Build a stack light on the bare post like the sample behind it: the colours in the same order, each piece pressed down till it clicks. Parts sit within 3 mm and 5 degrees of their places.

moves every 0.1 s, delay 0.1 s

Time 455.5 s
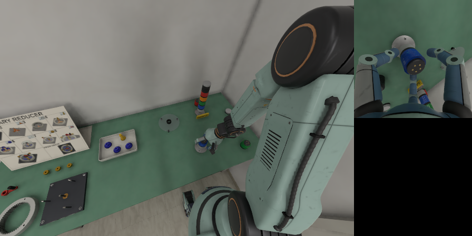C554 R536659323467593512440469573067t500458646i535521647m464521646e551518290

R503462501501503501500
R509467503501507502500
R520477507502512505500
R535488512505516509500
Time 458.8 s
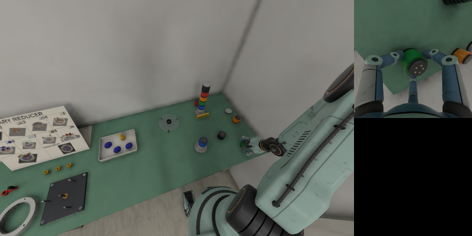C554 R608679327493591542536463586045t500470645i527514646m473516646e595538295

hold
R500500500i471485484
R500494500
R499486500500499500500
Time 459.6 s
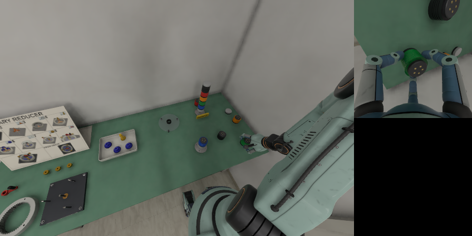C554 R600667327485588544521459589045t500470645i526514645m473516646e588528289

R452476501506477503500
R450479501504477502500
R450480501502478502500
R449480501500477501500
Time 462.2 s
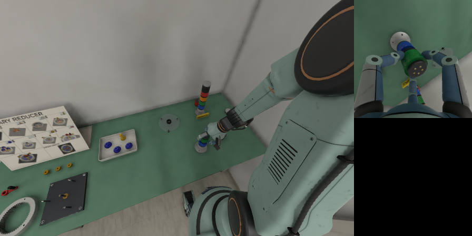C554 R536652323466593510433469567044t500470645i526515645m472515646e551514283

R500511499
R500513499
R500513499
R499512499i472482484m530481484
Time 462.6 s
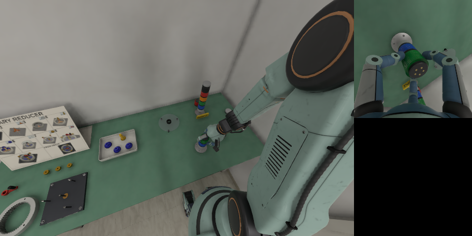C554 R536655323466593511433468567044t500473644i526517645m473518645e551515286

hold
hold
hold
R498503501t500508497i485490494m516489495
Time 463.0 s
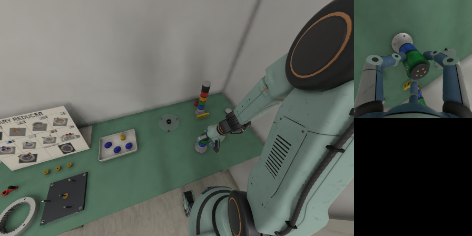C554 R536655323466593511433468567044t500475643i526518645m473520644e551515286

R499498502t500499500i499500500m501500500
R499498502t500499500i501501500m499501500
Rt500498499i503503500m497503500
Rt500493501i506504501m494504501
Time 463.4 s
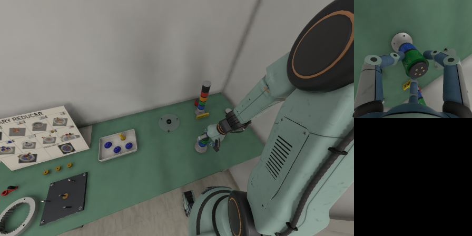C554 R536654323466594510433469567050t500471644i528518645m471520645e551515285

Rt500489502i507504501m493503501
R500499500t500489503i506502501m495500501
Rt500494502m498498501
Ri502499500
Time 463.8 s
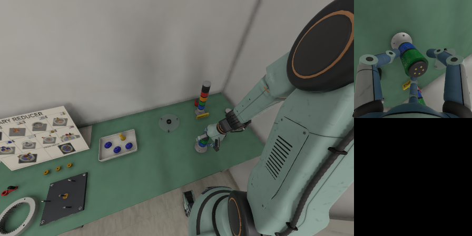C554 R536654324466594510433469567066t500459646i535521646m464522646e551515285

hold
hold
R500494500
R500485500m499500500
R500472500
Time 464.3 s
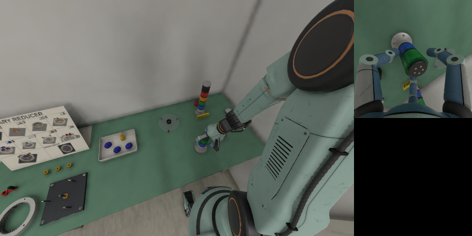C554 R536652323466594510433469567066t500459646i536521646m465521647e550513282

R500464501
R504467502501500500500
R509475506502501501500
R521486515505502503500
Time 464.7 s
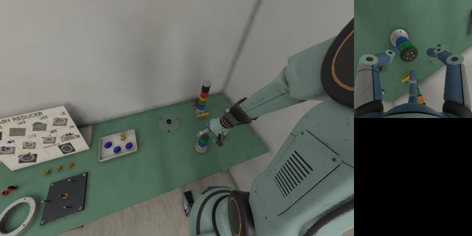C554 R537638324466593511433468567067t500459646i536521646m464521647e549508269

R532497522508502505500
R538508526510502505500
R540513528511503503500
R541516529510504500500
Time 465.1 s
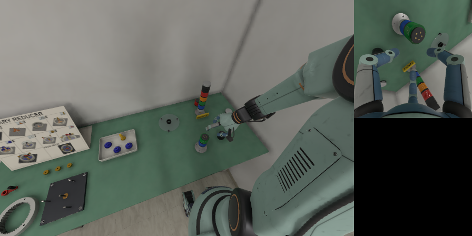C554 R551638334460589524438455564067t500459646i536521646m464521647e556511277

R540517529509504496500
R540518529508504494500
R540517529508504494500
R540517529508504495500
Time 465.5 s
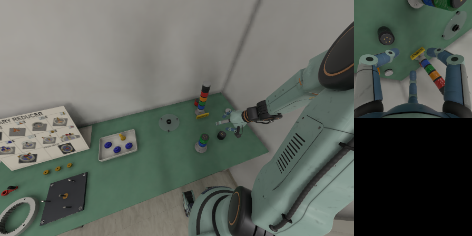C554 R569645347466587537439450562067t500459646i536521646m464521647e566518287

R540517529508505494500
R540517529506505493500
R540517529504504492500
R539517530499504491500
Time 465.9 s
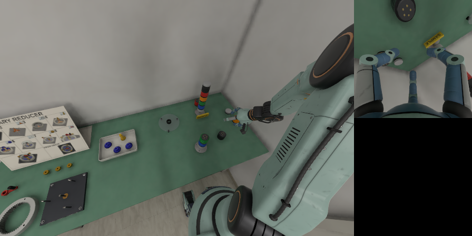C554 R586652360475585546439449560067t500459646i536521646m464521647e575526296

R539516531495504490500
R537515529495503491500
R533514526497503493500
R524510519
